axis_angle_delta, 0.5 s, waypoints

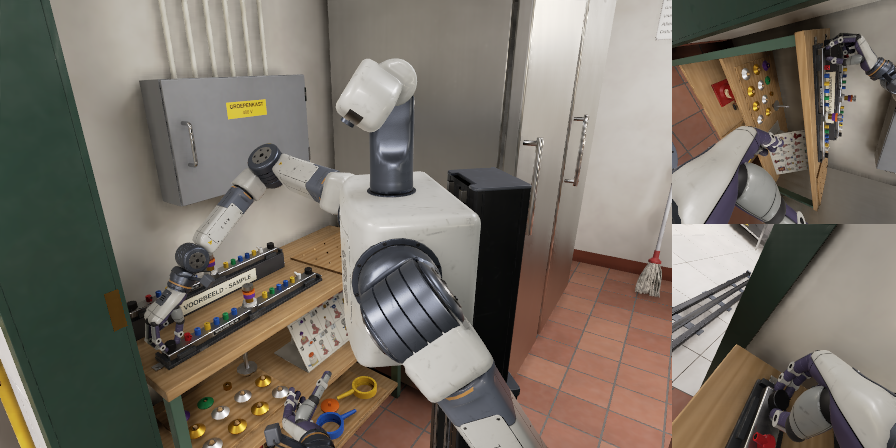R 568 -243 50, 0 0 -100, 73 68 0, 18, tips 14 30 124, 24 64 125, 6 63 125, -10 41 57, -22 42 51. L 216 -46 53, -29 -92 25, -64 38 66, 96, tips 15 12 123, 21 -106 124, 4 -106 125, -13 -107 122, -28 -104 102. Base. Camera 177 641 662, -5 -94 -34, -100 7 -4

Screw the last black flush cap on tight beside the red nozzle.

right position: 0.0 0.0 0.1; rotation: -0.02 -0.01 1.00 23.6; gripper: 2.6; thumb: 0.0 -0.4 0.0; index: 0.0 0.4 0.0; middle: 0.0 0.4 0.0; ring: 0.1 -0.1 0.1; little: 0.1 0.0 0.0
left position: 0.0 0.1 0.1
base: 0.0 0.0 0.0
